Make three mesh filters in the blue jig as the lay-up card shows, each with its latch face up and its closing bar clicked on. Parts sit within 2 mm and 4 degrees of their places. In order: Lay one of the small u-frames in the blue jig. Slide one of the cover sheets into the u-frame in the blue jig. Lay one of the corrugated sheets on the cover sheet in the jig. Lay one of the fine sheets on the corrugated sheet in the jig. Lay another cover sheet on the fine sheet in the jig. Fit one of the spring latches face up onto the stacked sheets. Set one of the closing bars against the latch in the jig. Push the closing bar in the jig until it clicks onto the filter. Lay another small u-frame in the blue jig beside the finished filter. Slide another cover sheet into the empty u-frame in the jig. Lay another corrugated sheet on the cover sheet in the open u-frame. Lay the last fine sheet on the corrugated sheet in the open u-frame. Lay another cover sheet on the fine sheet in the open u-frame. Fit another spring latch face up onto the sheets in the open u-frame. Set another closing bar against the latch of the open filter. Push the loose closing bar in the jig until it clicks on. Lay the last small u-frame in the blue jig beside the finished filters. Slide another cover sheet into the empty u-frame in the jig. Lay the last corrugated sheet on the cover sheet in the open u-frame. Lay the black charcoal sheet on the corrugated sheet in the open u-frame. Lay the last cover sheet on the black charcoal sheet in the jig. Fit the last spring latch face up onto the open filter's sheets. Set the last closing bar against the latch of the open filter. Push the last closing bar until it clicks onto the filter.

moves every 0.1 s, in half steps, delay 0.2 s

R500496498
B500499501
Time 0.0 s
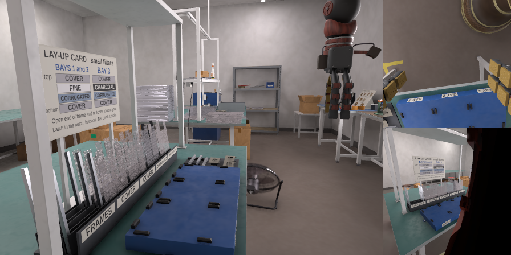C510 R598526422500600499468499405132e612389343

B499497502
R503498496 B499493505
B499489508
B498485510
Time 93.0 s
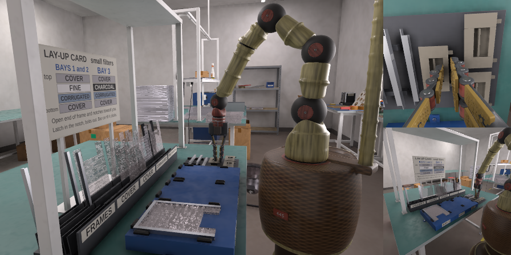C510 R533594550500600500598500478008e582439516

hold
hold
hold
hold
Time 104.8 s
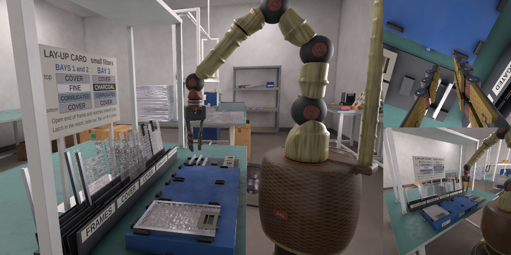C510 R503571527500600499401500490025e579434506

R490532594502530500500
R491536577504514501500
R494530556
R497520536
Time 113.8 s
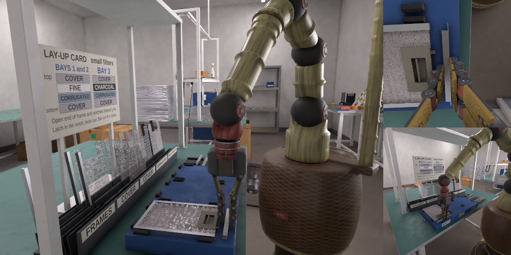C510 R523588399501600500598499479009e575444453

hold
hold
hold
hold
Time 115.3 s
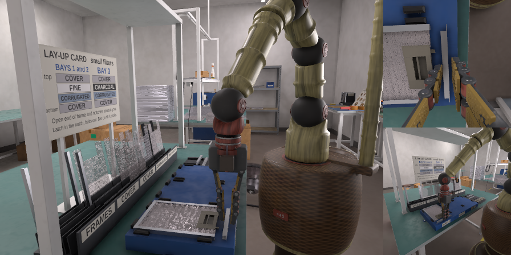C510 R526584399501600500598499479016e577442455

R510522499
R491518505
R481506507
R478498509
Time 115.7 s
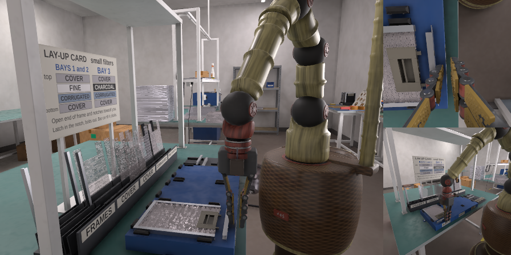C510 R528588399501600501598499479006e577443453

R479494507
R481496505
R485496506500500502500
R487498506
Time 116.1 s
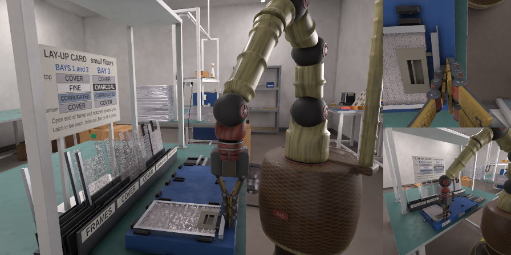C510 R523588400501600500598499479000e575444453

R487496504
R487496504
R487498504
R487498504
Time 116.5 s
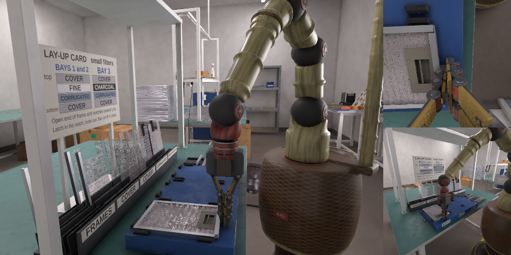C510 R521588400500600501598500479000e574444453

R485498506
hold
R487498504
hold
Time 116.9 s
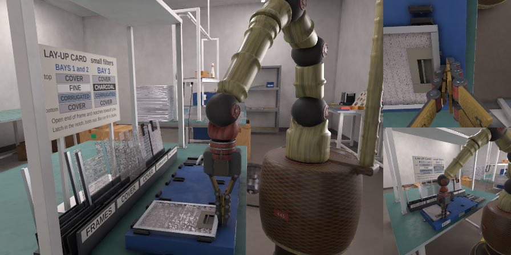C510 R520588401501600501598499479000e573445453

hold
R502498500
R516496498499500504540
R526486500500500502540
R529474506500500500540
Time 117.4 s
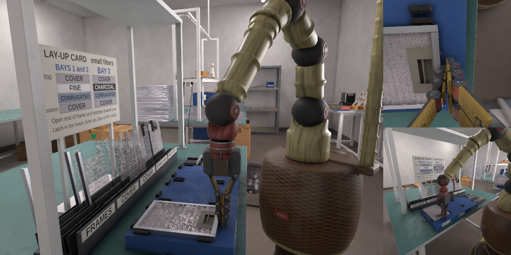C510 R520588400501600500598499479000e574444453

R517472519500500500540
R501482533500500500540
R489492547500500500538
R484498554
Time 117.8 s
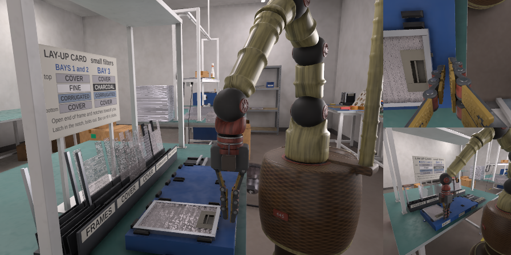C510 R525584402500600500598500479014e578441457

R491500549
R500502538
R503506523
R501508508
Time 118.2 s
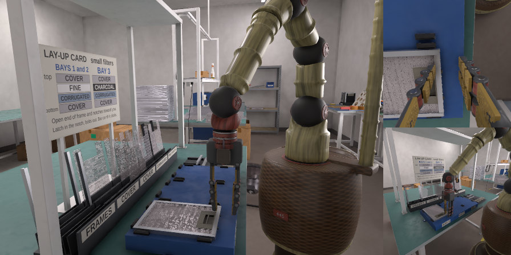C510 R523585413500600500598500479048e578440462

R500504502
hold
hold
R502496502500500500490
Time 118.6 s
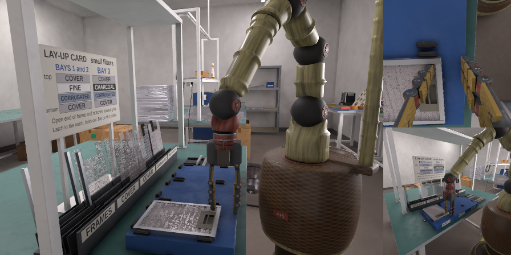C510 R523586414500600500598500479048e577440461

hold
hold
hold
hold
hold
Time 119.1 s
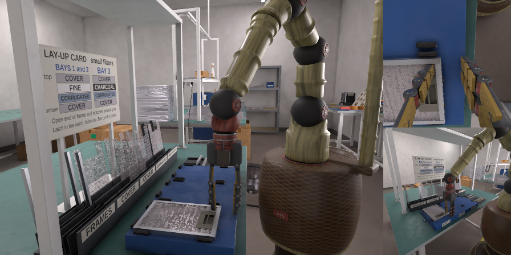C510 R523586414500600501598500479040e577440461

hold
hold
R499486504
R497472504
R497454504
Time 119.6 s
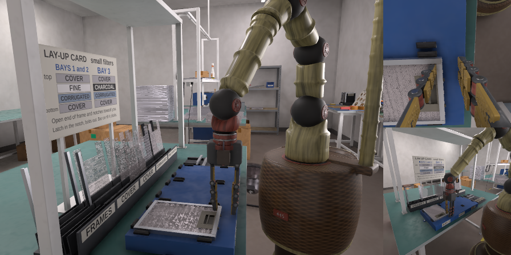C510 R523585414500600501598500479038e578440462

R492440503499500504500
R467432501502500514500
R439432499506500527496
R411444499510500542500
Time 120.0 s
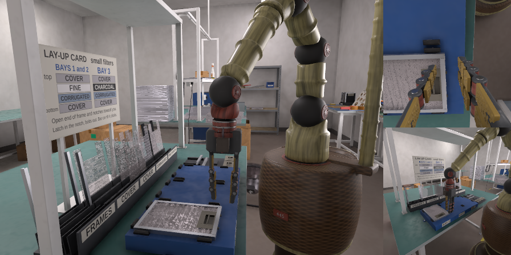C510 R520574414496600501598504479038e583435466

R393456498511500550494
R385462497512498554500
R383462497516496555496
R391468498521490552500
